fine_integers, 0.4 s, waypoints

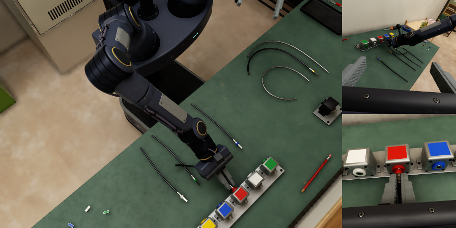R 655 -330 888, 77 -7 -63, -10 -100 0, 7. L 399 93 1149, 39 -89 -25, -85 -45 26, 110. Camera 696 -573 1859, -33 28 -90, 74 68 -5
65472,-32957,88818,27947,-1329,13349,654,39874,9302,114851,18048,-8478,11717,11000

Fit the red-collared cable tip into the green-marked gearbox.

62350,-32697,88933,27956,-1322,13344,1,39820,9295,114873,18039,-8484,11732,11000
